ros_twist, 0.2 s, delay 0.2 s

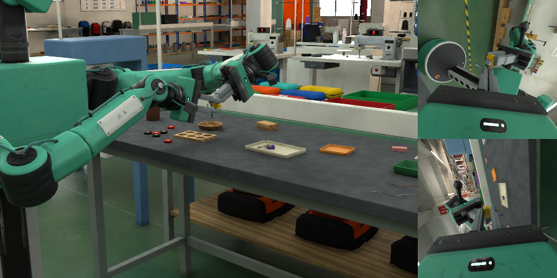R 471 333 202, 17 95 -27, -4 -26 -96, 16. L 445 364 205, -15 -86 -50, -9 -49 87, 2. Camera 1403 -721 458, -65 72 -24, 74 67 -1

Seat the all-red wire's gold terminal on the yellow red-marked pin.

right_twist: {linear: {x: 0.000, y: 0.000, z: 0.000}, angular: {x: 0.00, y: 0.00, z: 0.00}}
right_gripper: {position: 0.000}
left_twist: {linear: {x: 0.000, y: 0.000, z: 0.000}, angular: {x: 0.00, y: 0.00, z: 0.00}}
left_gripper: {position: 0.000}
